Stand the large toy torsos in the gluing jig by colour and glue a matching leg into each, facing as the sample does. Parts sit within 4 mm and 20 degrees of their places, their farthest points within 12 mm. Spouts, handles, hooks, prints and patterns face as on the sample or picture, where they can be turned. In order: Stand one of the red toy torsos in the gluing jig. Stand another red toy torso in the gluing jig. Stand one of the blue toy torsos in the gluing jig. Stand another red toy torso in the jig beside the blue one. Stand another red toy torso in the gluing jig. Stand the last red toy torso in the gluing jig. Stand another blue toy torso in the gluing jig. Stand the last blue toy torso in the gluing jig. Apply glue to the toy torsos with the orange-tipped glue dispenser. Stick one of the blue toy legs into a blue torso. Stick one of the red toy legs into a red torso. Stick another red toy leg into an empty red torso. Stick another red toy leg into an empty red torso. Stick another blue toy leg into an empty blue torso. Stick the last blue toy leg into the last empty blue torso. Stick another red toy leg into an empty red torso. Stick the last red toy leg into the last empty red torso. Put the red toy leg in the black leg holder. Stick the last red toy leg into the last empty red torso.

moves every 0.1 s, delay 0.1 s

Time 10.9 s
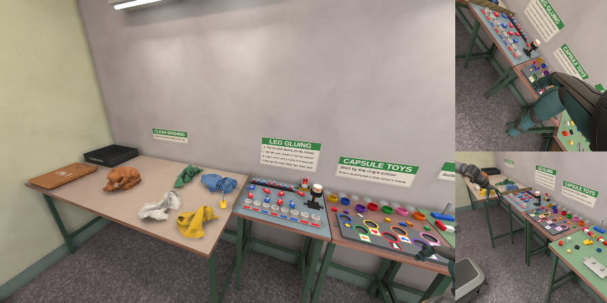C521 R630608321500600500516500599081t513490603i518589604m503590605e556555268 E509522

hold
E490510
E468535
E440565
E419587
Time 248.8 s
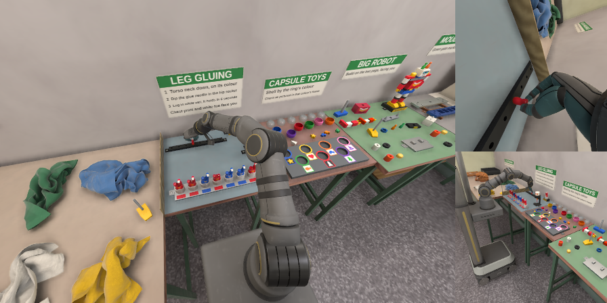C548 R455649404494588546401500489002t513529604i513549605m506536561e524580327 E485548

R500487500t500505499m500500497
R501479500i501495498
R501469500500502500500
R500459500500508500500m500500499
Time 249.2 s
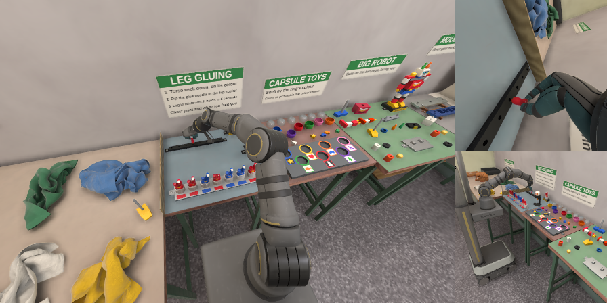C548 R455644404495588546401500489001t513529605i514549606m506536558e524578326 E485548

R500451500500514500500
R499448499499520500500m500501499
R500448498499523500500
R501452496500525500500
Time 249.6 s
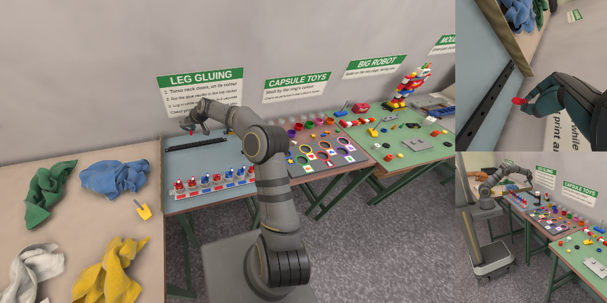C548 R455630404502589546400500504001t513529605i514549605m506537557e522570320 E485548

R503458494500526500500
R504467493500526500500
R505476491500526500500
R506486489500526500500
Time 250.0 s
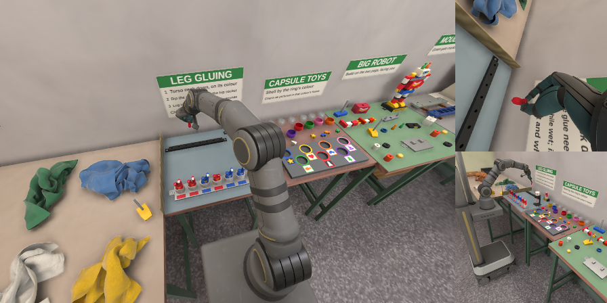C548 R456617402515589544405500532001t513529605i514549605m506537557e515562311 E485548

R508492487500526500500
R510496486500527500500
R511498484500527501500
R512498482500527501500
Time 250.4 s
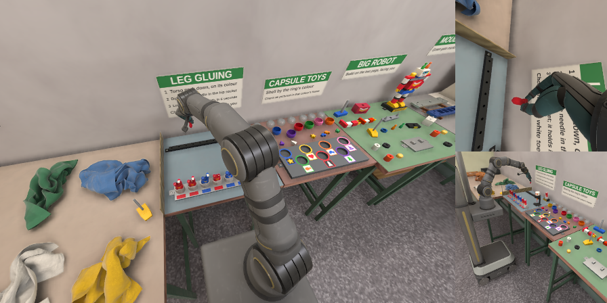C548 R459614397527589537419501558001t512529605i514549605m506537557e510558302 E485548

R514499480500526500500
R515498478500526500500t501505499
R516499476500526500500
R518499474500527500500
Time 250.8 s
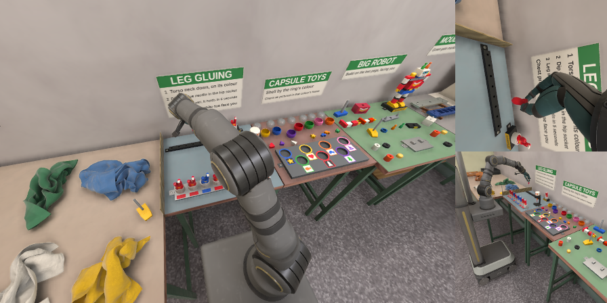C548 R463614391536589528438500579001t513529605i514549605m506537557e506555294 E485548

R519500472500527500500
R521499470500527500500e497494479
R522499468500526500500
R522499467500526500500
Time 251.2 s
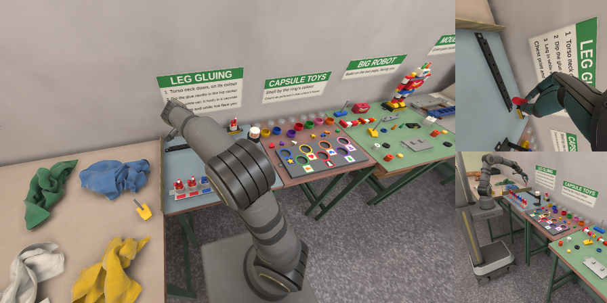C548 R470614380543589515468500595001t513529605i514549605m506537557e504553286 E485548

R523500467500526500500
R522500468499526500500
R522500469499526500500
R520500471499526500500
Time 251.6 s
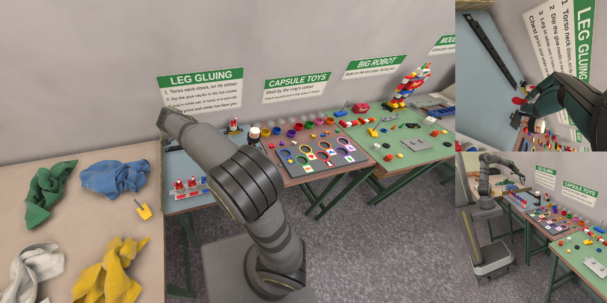C548 R477614370545589503492500600001t513529605i514549605m506537557e506551282 E485548

R519499473499527500500
R518500475499527499500
R517500477499526499500
R516500480500526499500
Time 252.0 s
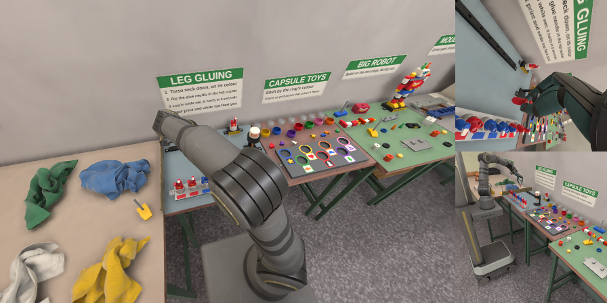C548 R483614361544589490522501598001t513529605i514549605m506537557e507551280 E485548

R514500482500526500500
R513500484500526500500
R512499485499526500500
R511499487499526500500
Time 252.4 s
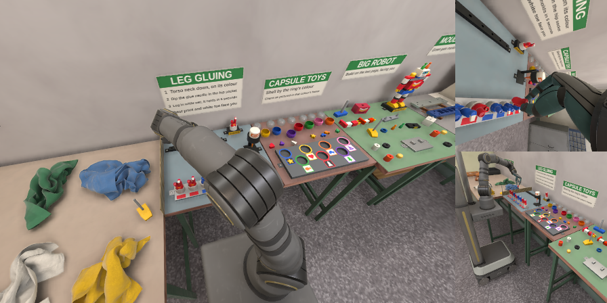C548 R487614353538589476552501586001t513529605i514549605m506537557e504552281 E485548

R510501489499526500500
R508504491499526500500
R507512493499526500500t502506498
R506523495500526500500
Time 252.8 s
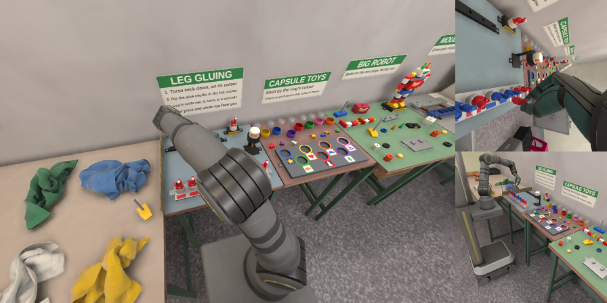C548 R490616350530589465574501567001t513529605i514549605m506537557e501554283 E485548

R505533498500526500500
R504540499500526500500
R503539500499524500500
R503531501499521500500
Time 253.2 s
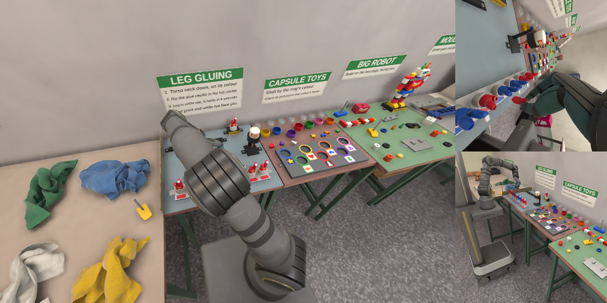C548 R490625349520589459589501546001t514530604i514549605m506537557e496558287 E485548

R502520501500515500500
hold
R501504500
hold
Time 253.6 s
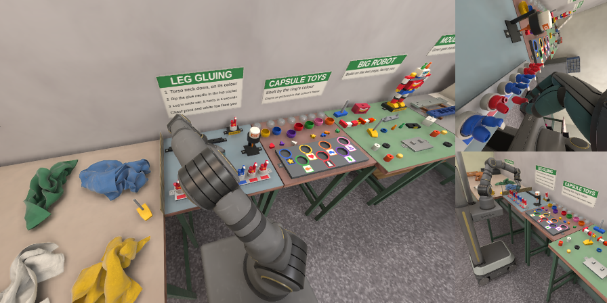C548 R491632348514589456595501531001t514530604i514549605m506537557e492563291 E485548

Rt500505499i500495499
hold
R501501500
R500505500
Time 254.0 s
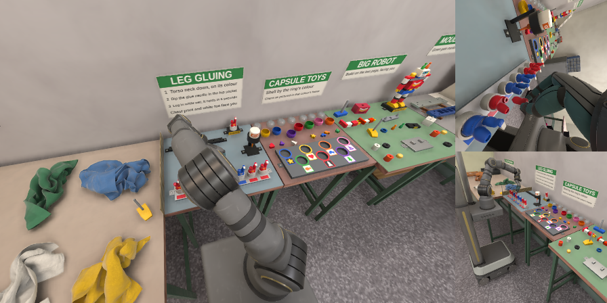C548 R491632348513589456595501531001t514530605i513549606m506537557e492563292 E485548

R500509499
R500510499
R501509499500501501500
R501508500
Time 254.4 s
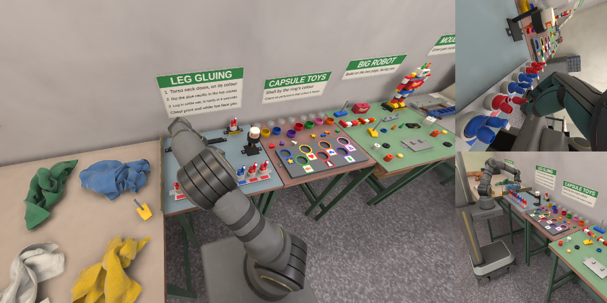C548 R491635348513589456595501531001t514530605i513549606m506537557e491563292 E485548

R501506500
R501505500
R501504500
hold
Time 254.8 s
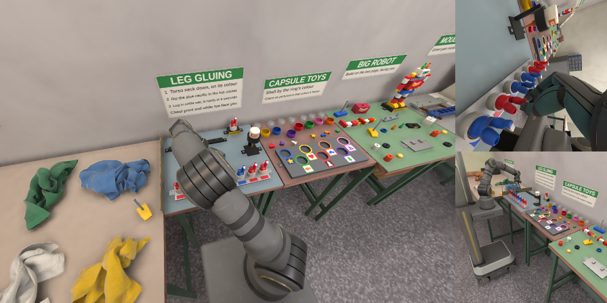C548 R491637348512589456595502530001t514530605i513549606m506537557e491564292 E485548

Rt499505498i501494498
hold
hold
Rt500503499i500498499
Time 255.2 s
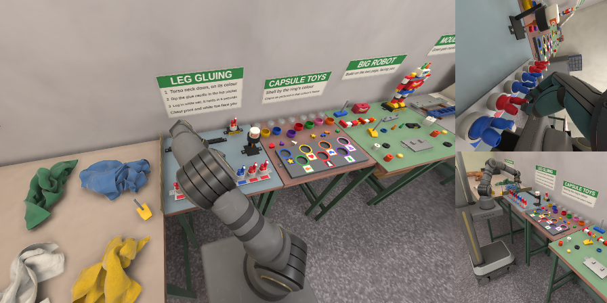C548 R491638348512589456595502530001t512530604i513549606m506537557e490564292 E485548

Rt501500500i500501500
Rt501499500i500501500
Rt501498500i500502500
Rt500498500
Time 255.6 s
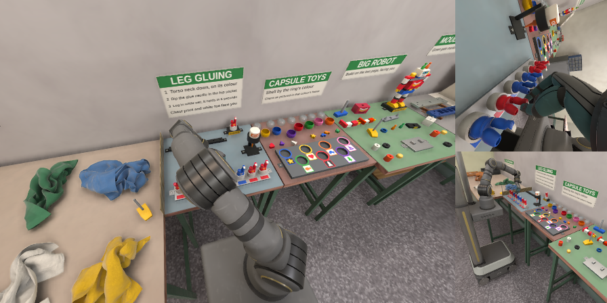C548 R491638348512589456595502530003t513528604i513550606m506537557e490564292 E485548

Rt500497500i499503500
Rm500500501
Ri500502500m500499503
R500496501
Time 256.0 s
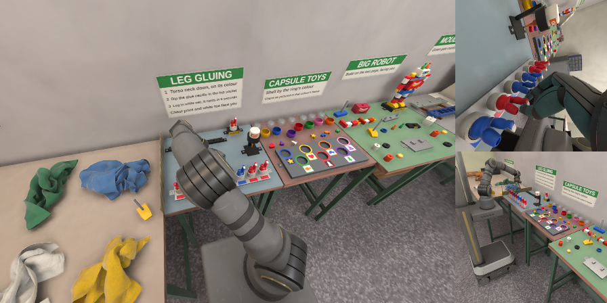C548 R491638348512589456595502530007t513526604i513553606m506537557e491564292 E485548

R500489501m500499503
R489486498499501499500
R469488493499504499500m499500502
R461496491499505498500i500499500e483517501
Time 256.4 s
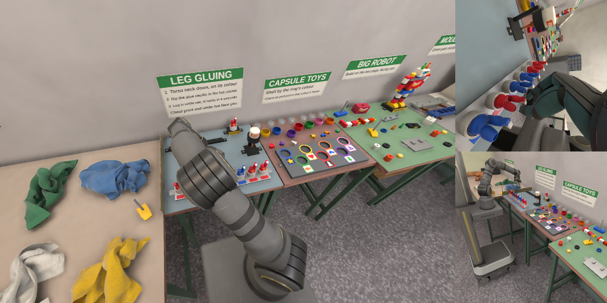C548 R489635348512589456596502530007t513525604i513554606m506536561e491564292 E485548

R470505493
R485511496
R496512499m500500501
R496509499
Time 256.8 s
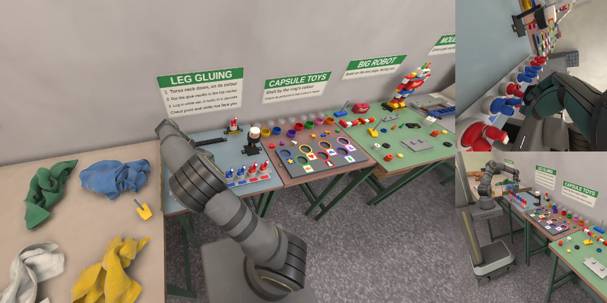C548 R480636345512588455597500526007t513525604i513553606m505536562e486568293 E485548

R492505498
R488502497
R487501496
hold
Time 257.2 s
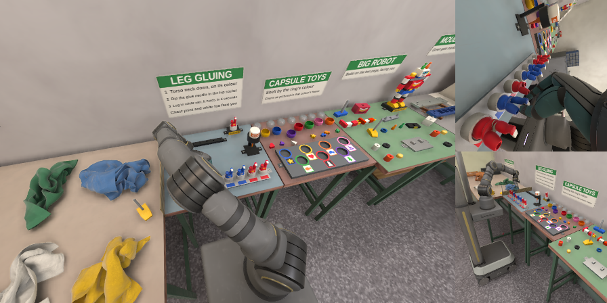C548 R477638345512588455597500526007t513525604i513553606m505536562e485570293 E485548

R498500499
R504499501
R507499502
R508499502
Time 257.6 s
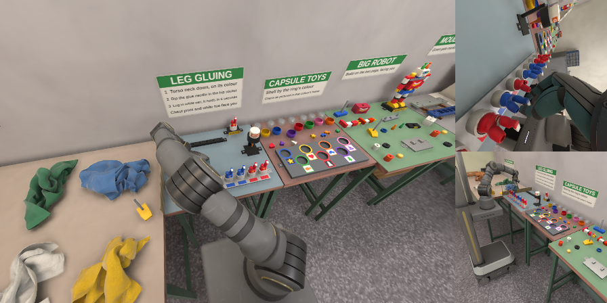C548 R476638344512588455597500526007t513525604i513553606m505536562e484570293 E485548

R507500502
R505496502
R504490502
R502485501
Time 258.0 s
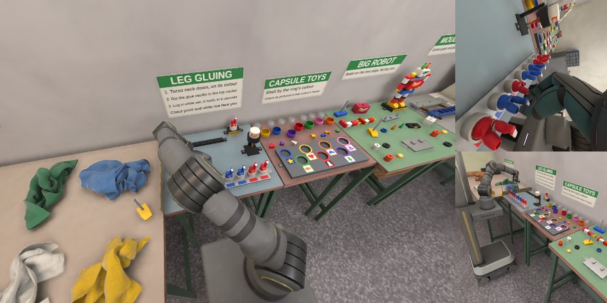C548 R478637345512588454597500526007t513525604i513553606m505536562e485570293 E485548

R502484501
R501487500
hold
hold
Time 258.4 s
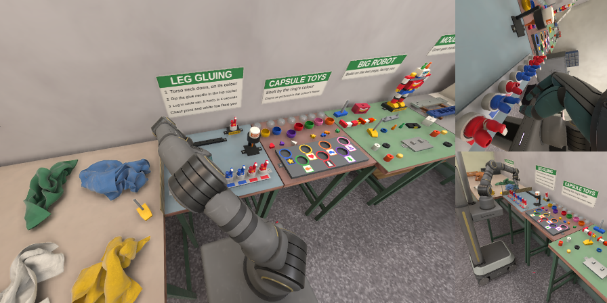C548 R478633345512588455597500526007t513525604i513553606m505536562e486568292 E485548

hold
hold
hold
hold
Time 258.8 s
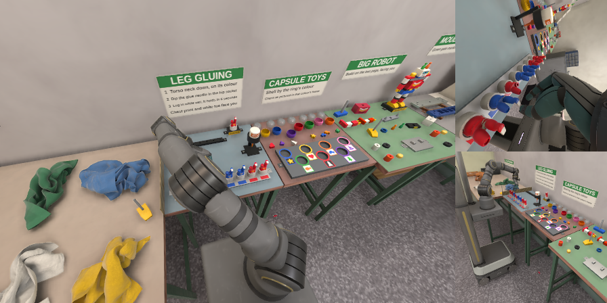C548 R478632345512588455597500526007t513525604i513553606m505536562e486568292 E485548

hold
hold
R501492501t500498500i500503500
R501484501t500492500i500508500
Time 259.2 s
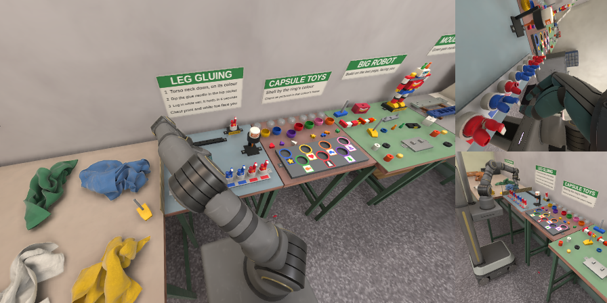C548 R478632345512588455597500526007t513525604i513553606m505536562e486568292 E485548

R501474501i500508500
R501468500500499501500t500494500
R501463500501495502500
R501463500502490503500
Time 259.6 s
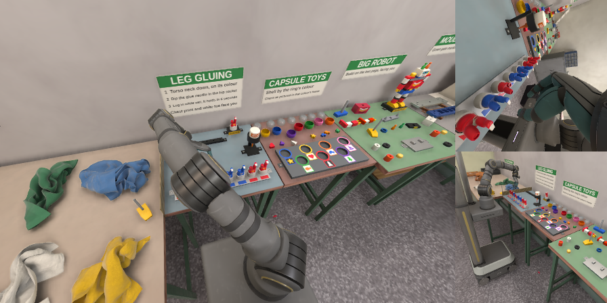C548 R478624345512588455596501526018t513518604i513561606m505536563e488566292 E485548

R500469500503484505500
R501478500503480506500
R501487500504477507500
R501494501504476507500
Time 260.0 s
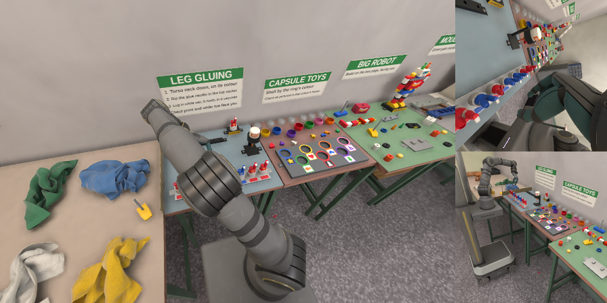C548 R478615345514590460590505543019t513517604i513561606m505536563e493560288 E485548

R501497502504475507500
R502499502504475507500
R502499503504475508500
R503500503505475508500
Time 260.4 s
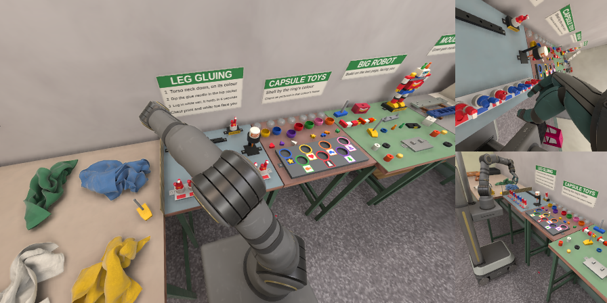C548 R478614346517593468575509566019t513517604i513561606m505536563e500554282 E485548

R503499504505476508500
R504499505505476508500
R504499506504476507500
R504500506504475507500
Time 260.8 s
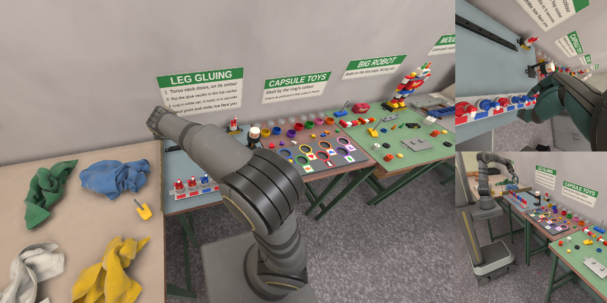C548 R479614347516596478553510584019t513517604i513561606m505536563e511549278 E485548

R504500506504475507500
R504499506504475508500
R504499505505476508500
R504499505505476508500
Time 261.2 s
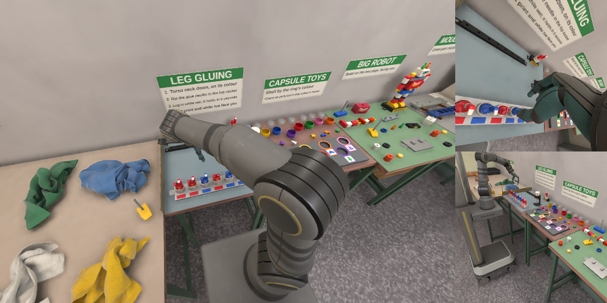C548 R480614349513598486527510596019t513517604i513561606m505536563e522546276 E485548

R503500504505476508500
R503500503504476508500
R503500503504476507500
R503499502504476507500e534504498
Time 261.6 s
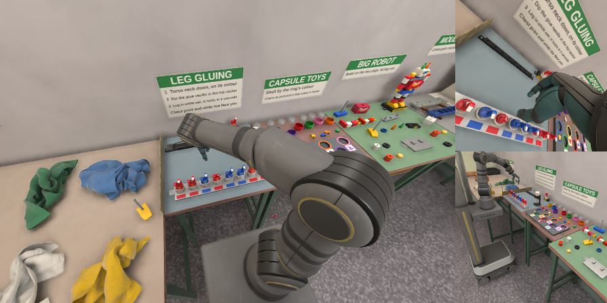C548 R481614351507600494500506600019t513517604i513561606m505536563e533546274 E485548

R502499502504479506500
R501500501503483506500
R501500501502489504500
hold
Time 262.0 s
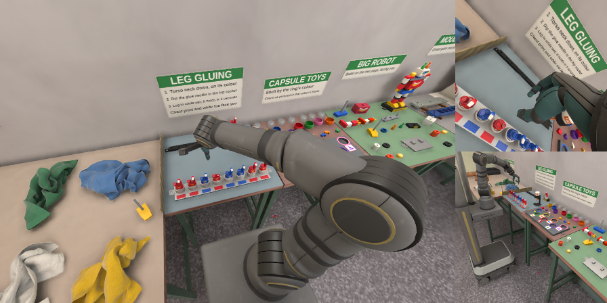C548 R481614351501600499477501597019t513517604i513561606m505536563e542547274 E485548

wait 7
R501500501
hold
hold
R500500501 B499498500
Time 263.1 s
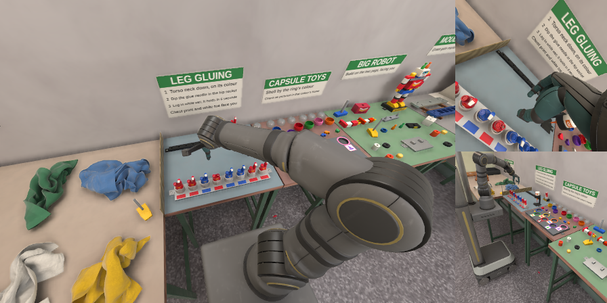C548 R481614351500600500474500597019t513517604i513561606m505536563e545547273 E485548

B497493500
B493485500
B489476500
B485468500
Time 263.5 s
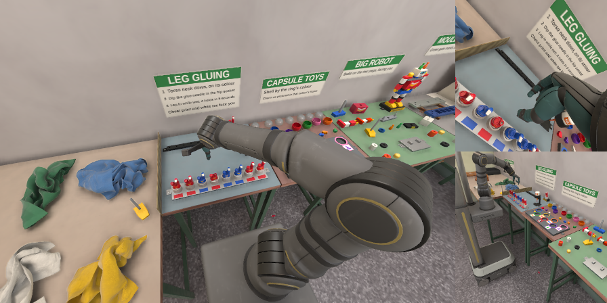C548 R482615352500600500474500597019t513517604i513561606m505536563e544548274 E485548

B482461501
B480455501
B477449501
B475444500
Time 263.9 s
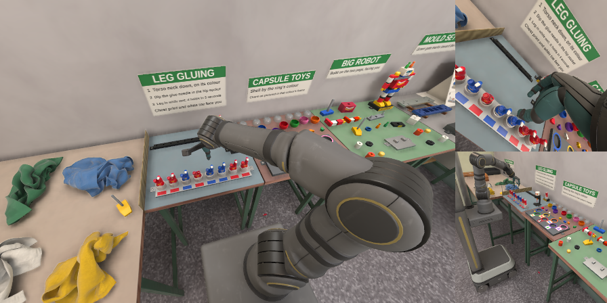C548 R482615351500600500473500596019t513517604i513561606m505536563e544548274 E485548

B473440500
B472438501
B471437501
B471436501
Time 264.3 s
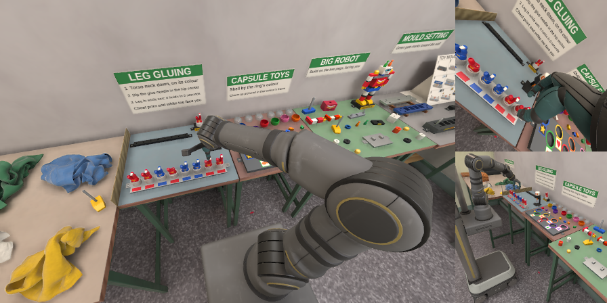C548 R487614349500600500473500596019t513517604i513561606m505536563e547548272 E485548

B471436501
B472438500
B474441500
B475445501
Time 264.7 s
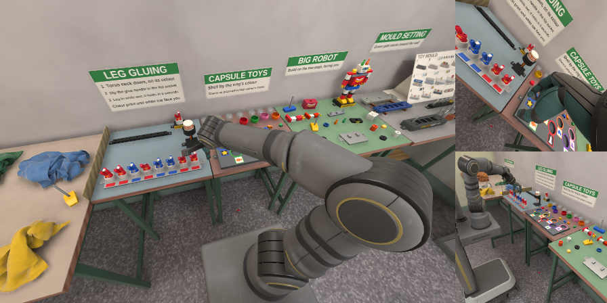C548 R485612352500600500475500597019t513517604i513561606m505536563e545546275 E485548

B477450501
B480456500
B483462500
B486469501
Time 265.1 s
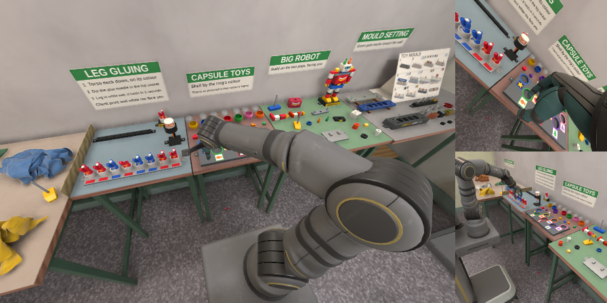C548 R483615353500600500475500597019t513517604i513561606m505536563e543548275 E485548

B489477501
R499500501 B493485500
B497493500
hold
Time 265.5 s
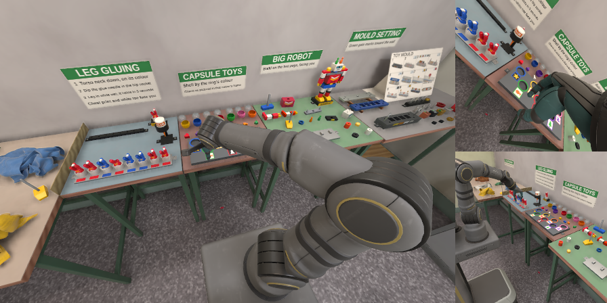C548 R479612348500600500474500597019t513517604i513561606m505536563e542545271 E485548

hold
hold
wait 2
R500501501
R500504501e500504500
